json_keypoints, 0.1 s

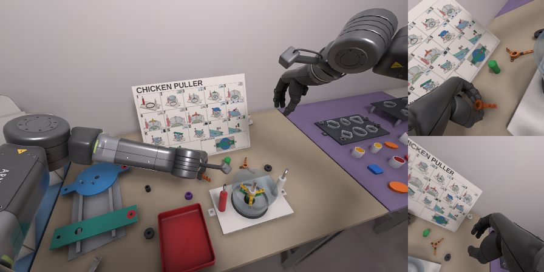R 521 -181 286, 5 1 -100, 98 18 5, 24, tips 15 27 125, 24 67 125, 6 66 126, -10 40 66, -21 39 59. L 478 51 17, 5 0 -100, -99 9 -5, 20, tips 15 -28 124, 24 -64 126, 6 -64 125, -10 -40 66, -21 -39 59. Base. Camera 86 6 547, 75 6 -66, 8 -100 0
{"right": {"points": [514.7, -182.1, 405.9, 499.2, -184.9, 284.9, 542.4, -177.0, 287.2], "thumb": [14.7, 27.4, 124.6], "index": [23.8, 66.6, 125.1], "middle": [6.2, 66.0, 125.6], "ring": [-9.6, 40.1, 65.8], "little": [-21.0, 39.4, 59.4]}, "left": {"points": [471.8, 51.5, 136.5, 458.1, 52.8, 15.6, 498.1, 49.3, 17.7], "thumb": [14.9, -28.5, 124.2], "index": [23.6, -63.8, 125.5], "middle": [6.4, -63.6, 125.4], "ring": [-10.0, -40.3, 66.2], "little": [-21.0, -39.1, 59.3]}, "base": [0.0, 0.0, 0.000]}

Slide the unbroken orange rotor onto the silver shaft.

{"right": {"points": [514.8, -182.0, 405.9, 499.3, -184.8, 285.0, 542.3, -176.9, 287.2], "thumb": [14.9, 27.4, 124.6], "index": [23.9, 66.6, 125.1], "middle": [6.3, 66.0, 125.7], "little": [-20.8, 39.4, 59.6]}, "left": {"points": [471.8, 51.5, 136.4, 460.4, 52.6, 15.7, 495.9, 49.5, 17.6], "thumb": [14.9, -32.7, 123.4], "index": [23.6, -61.7, 125.5], "middle": [6.4, -61.4, 125.4], "ring": [-10.0, -40.3, 65.8], "little": [-20.7, -39.2, 59.5]}, "base": [-0.1, 0.0, 0.000]}
